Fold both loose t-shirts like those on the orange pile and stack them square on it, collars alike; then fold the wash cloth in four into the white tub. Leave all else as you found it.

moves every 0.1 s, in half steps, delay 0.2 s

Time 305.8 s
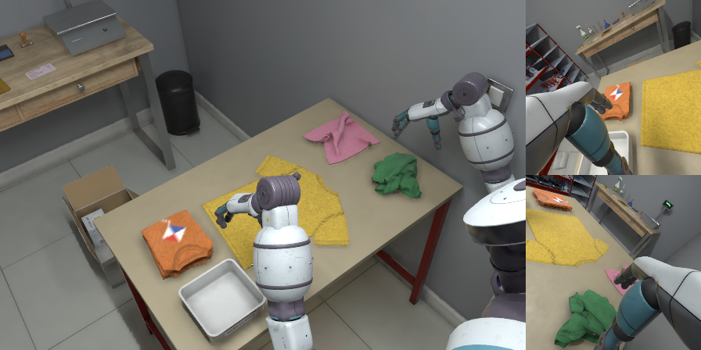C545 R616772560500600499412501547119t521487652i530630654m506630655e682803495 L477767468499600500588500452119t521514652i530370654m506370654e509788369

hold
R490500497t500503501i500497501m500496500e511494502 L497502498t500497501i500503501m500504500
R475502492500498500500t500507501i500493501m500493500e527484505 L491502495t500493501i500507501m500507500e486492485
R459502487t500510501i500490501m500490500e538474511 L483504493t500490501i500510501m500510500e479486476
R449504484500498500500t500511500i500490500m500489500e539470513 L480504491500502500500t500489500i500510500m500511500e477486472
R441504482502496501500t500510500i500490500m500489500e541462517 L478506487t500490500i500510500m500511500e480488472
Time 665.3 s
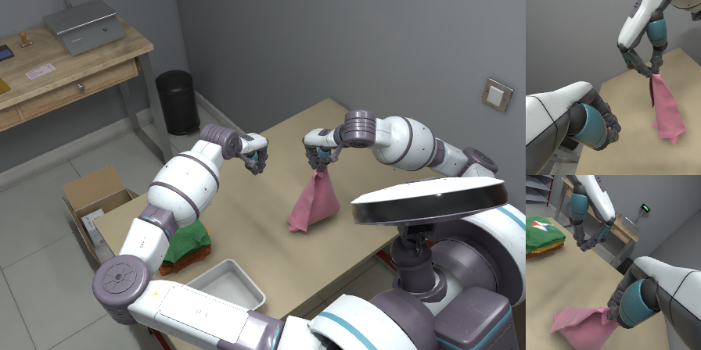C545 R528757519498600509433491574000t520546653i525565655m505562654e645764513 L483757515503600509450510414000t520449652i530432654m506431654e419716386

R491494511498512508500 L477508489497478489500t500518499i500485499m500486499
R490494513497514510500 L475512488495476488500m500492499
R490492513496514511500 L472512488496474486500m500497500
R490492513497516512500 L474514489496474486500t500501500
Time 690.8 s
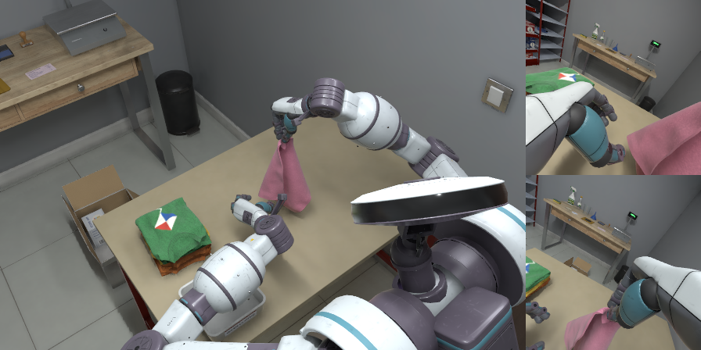C545 R503737531485599507440485579000t519547653i525565655m505562654e617758520 L483785507524558578596500470049t521477653i530407654m506407654e424763369

hold
hold
hold
hold
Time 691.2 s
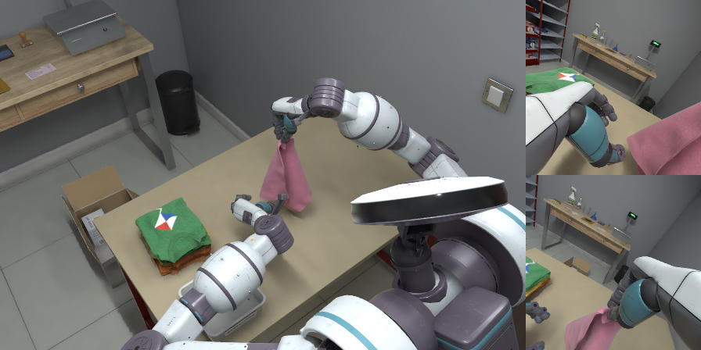C545 R503737531485599507440485579000t519547653i525565655m505562654e617758520 L483785507524558578596500470049t521477653i530407654m506407654e424763369

hold
hold
hold
hold
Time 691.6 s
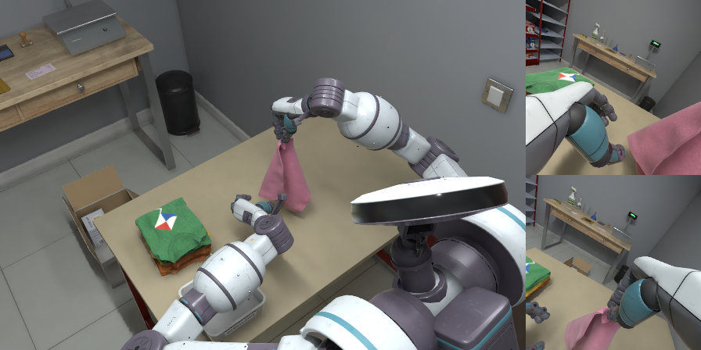C545 R503737531485599507440485579000t519547653i525565655m505562654e617758520 L483785507524558578596500470049t521477653i530407654m506407654e424763369

hold
hold
hold
hold
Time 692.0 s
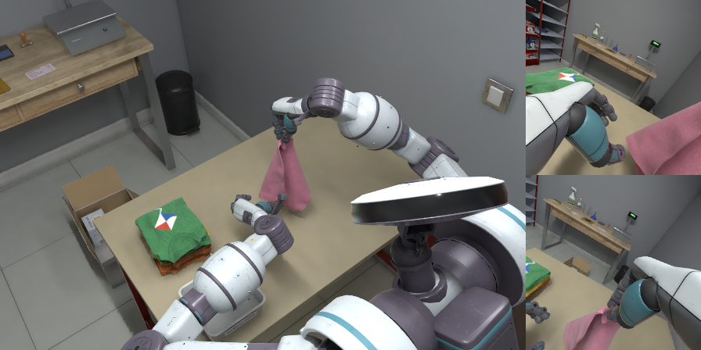C545 R503737531485599507440485579000t519547653i525565655m505562654e617758520 L483785507524558578596500470049t521477653i530407654m506407654e424763369

hold
hold
hold
hold
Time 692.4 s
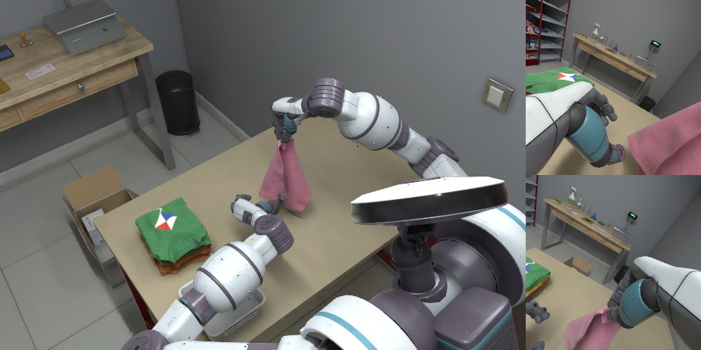C545 R503737531485599507440485579000t519547653i525565655m505562654e617758520 L483785507524558578596500470049t521477653i530407654m506407654e424763369

hold
hold
hold
hold
hold
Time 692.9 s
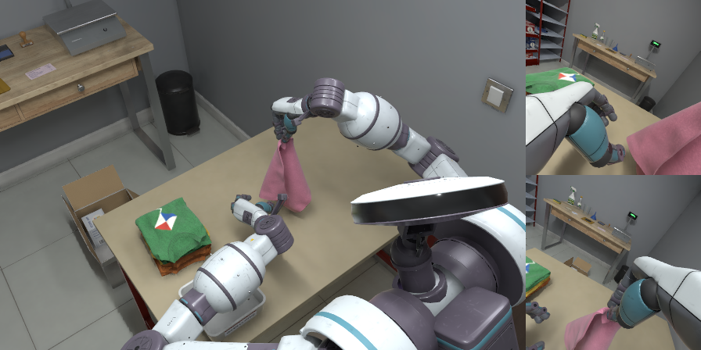C545 R503737531485599507440485579000t519547653i525565655m505562654e617758520 L483785507524558578596500470049t521477653i530407654m506407654e424763369

hold
hold
hold
hold
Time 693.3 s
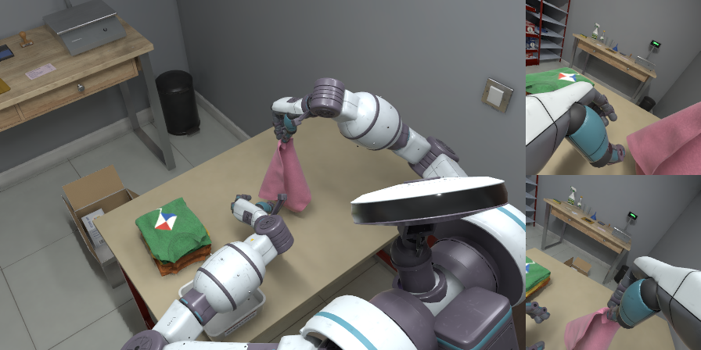C545 R503737531485599507440485579000t519547653i525565655m505562654e617758520 L483785507524558578596500470049t521477653i530407654m506407654e424763369

hold
hold
hold
hold
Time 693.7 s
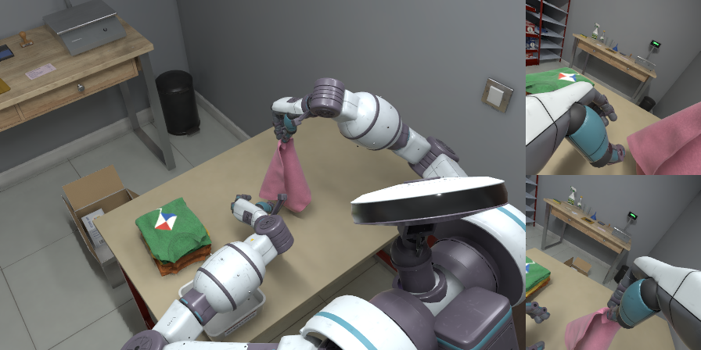C545 R503737531485599507440485579000t519547653i525565655m505562654e617758520 L483785507524558578596500470049t521477653i530407654m506407654e424763369

L488498500500506500500t500498500i500502500m500502500
R500500500499500502500 L476496502499512502500t500497500i500501500m500501500
R499500497 L462494501497518501500t501491499i500505499m500503499
R499500497500498500500 L461492500497520501500t500499500i500501500m500501500
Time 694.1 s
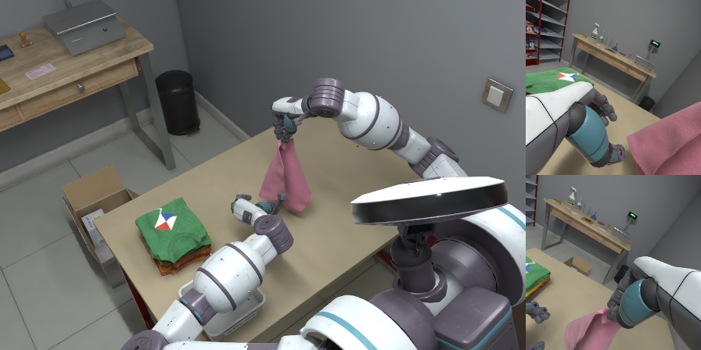C545 R503737531485599507440485579000t519547653i525565655m505562654e617758520 L482784507526558577595500468047t521476653i530408654m506408654e423762366

R499500497 L455492501497522501500t500496500i500503500m500502500
R499500497500498500500 L454490503496526502500t499504501i500499501m500500501e474448457
R500500496501498503500 L451490504496528502500e475440460
R500500496501496503500 L450490506496530502500e476440465
